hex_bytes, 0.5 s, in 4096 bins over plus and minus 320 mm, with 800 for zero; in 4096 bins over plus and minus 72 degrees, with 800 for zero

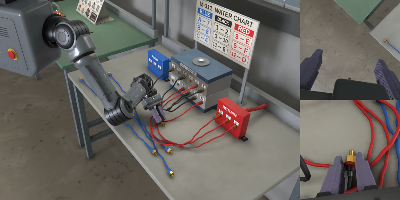R 45 960 1136, 43 68 -59, -80 -2 -60, 23. L -653 457 1769, 0 100 0, 90 0 -44, 94. Base. Camera 1771, -1 59 80, 100 1 0

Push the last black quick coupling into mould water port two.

83F7FD7D27F98397F5E09800800800800800800000801801801
